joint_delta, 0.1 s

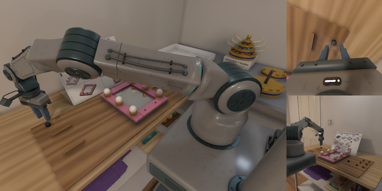R joints -44 72 -39 53 41 66 78, 669 321 66, 0 1 -100, 93 37 1, 36. Torso joints 541. Base. Camera 19 410 534, 52 -62 -59, -77 -64 0

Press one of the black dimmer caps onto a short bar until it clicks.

R503507506497499494487500 B500500500
